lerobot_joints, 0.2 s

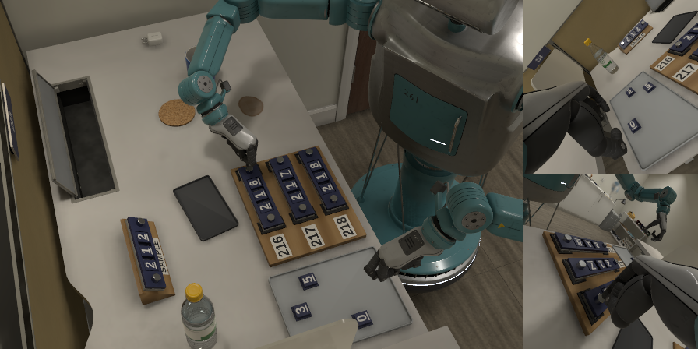R joints 102 63 -98 89 136 -63 -80, 524 -263 62, 0 17 -98, 0 98 17, 0, tips 21 44 80, 17 49 125, 7 44 75. L joints 95 49 -67 105 72 -72 24, 601 188 158, 0 0 -100, -87 50 0, 22, tips 16 -21 107, 16 -73 108, 7 -44 74. Torso joints 153. Base. Camera 1214 386 1228, -46 -40 -79, -66 75 0
{"right_j1.pos": 102.0, "right_j2.pos": 62.8, "right_j3.pos": -97.8, "right_j4.pos": 89.0, "right_j5.pos": 135.7, "right_j6.pos": -63.0, "right_j7.pos": -80.4, "right_grip.pos": 0, "right_thumb_x.pos": 20.9, "right_thumb_y.pos": 44.1, "right_thumb_z.pos": 80.4, "right_index_x.pos": 17.0, "right_index_y.pos": 49.0, "right_index_z.pos": 124.7, "right_middle_x.pos": 6.5, "right_middle_y.pos": 43.6, "right_middle_z.pos": 74.7, "left_j1.pos": 95.1, "left_j2.pos": 49.3, "left_j3.pos": -66.7, "left_j4.pos": 105.0, "left_j5.pos": 71.6, "left_j6.pos": -72.1, "left_j7.pos": 24.3, "left_grip.pos": 23, "left_thumb_x.pos": 16.2, "left_thumb_y.pos": -20.7, "left_thumb_z.pos": 107.0, "left_index_x.pos": 16.5, "left_index_y.pos": -72.6, "left_index_z.pos": 107.9, "left_middle_x.pos": 6.6, "left_middle_y.pos": -43.6, "left_middle_z.pos": 74.0, "t1.pos": 152.5, "forward.pos": 0.0, "left.pos": 0.0, "turn_left.pos": 0.0}

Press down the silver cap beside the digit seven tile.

{"right_j1.pos": 102.8, "right_j2.pos": 64.4, "right_j3.pos": -97.6, "right_j4.pos": 92.9, "right_j5.pos": 134.6, "right_j6.pos": -62.0, "right_j7.pos": -78.0, "right_grip.pos": 0, "right_thumb_x.pos": 21.5, "right_thumb_y.pos": 44.3, "right_thumb_z.pos": 80.2, "right_index_x.pos": 17.0, "right_index_y.pos": 47.8, "right_index_z.pos": 124.7, "right_middle_x.pos": 6.6, "right_middle_y.pos": 43.6, "right_middle_z.pos": 74.6, "left_j1.pos": 95.0, "left_j2.pos": 49.3, "left_j3.pos": -66.7, "left_j4.pos": 105.0, "left_j5.pos": 71.5, "left_j6.pos": -72.0, "left_j7.pos": 24.3, "left_grip.pos": 23, "left_thumb_x.pos": 16.3, "left_thumb_y.pos": -20.8, "left_thumb_z.pos": 107.0, "left_index_x.pos": 16.2, "left_index_y.pos": -71.7, "left_index_z.pos": 107.8, "left_middle_x.pos": 6.6, "left_middle_y.pos": -43.6, "left_middle_z.pos": 73.3, "t1.pos": 152.8, "forward.pos": 0.0, "left.pos": 0.0, "turn_left.pos": 0.0}
